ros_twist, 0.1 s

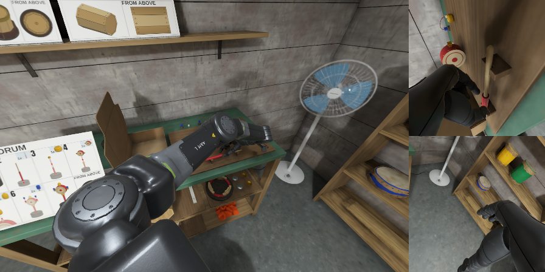R 419 -196 277, 0 0 -100, 100 0 0, 96, tips 15 -12 123, 21 106 124, 4 106 125, -13 107 122, -28 104 102. L 488 407 51, -80 23 -55, -37 -91 17, 13, tips 15 -27 125, 15 -68 125, 6 -43 74, -10 -40 66, -22 -39 59. Base. Head 48 38. Camera 62 64 603, 51 59 -63, 74 -67 -2

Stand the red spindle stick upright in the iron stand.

right_twist: {linear: {x: 0.000, y: 0.000, z: 0.000}, angular: {x: 0.00, y: 0.00, z: 0.00}}
right_gripper: {position: 0.096}
right_thumb: {thumb_x: 0.000, thumb_y: 0.000, thumb_z: 0.000}
right_index: {index_x: 0.000, index_y: 0.000, index_z: 0.000}
right_middle: {middle_x: 0.000, middle_y: 0.000, middle_z: 0.000}
right_ring: {ring_x: 0.000, ring_y: 0.000, ring_z: 0.000}
right_little: {little_x: 0.000, little_y: 0.000, little_z: 0.000}
left_twist: {linear: {x: -0.002, y: -0.001, z: -0.022}, angular: {x: -0.03, y: 0.04, z: 0.01}}
left_gripper: {position: 0.008}
left_thumb: {thumb_x: 0.000, thumb_y: -0.012, thumb_z: 0.000}
left_index: {index_x: 0.001, index_y: 0.017, index_z: 0.000}
left_middle: {middle_x: 0.000, middle_y: 0.000, middle_z: 0.000}
left_ring: {ring_x: 0.000, ring_y: 0.000, ring_z: 0.000}
left_little: {little_x: 0.000, little_y: 0.000, little_z: 0.000}
cmd_vel: {linear: {x: 0.000, y: 0.000}, angular: {z: 0.00}}
head: {pan: 0.00, tilt: 0.00}
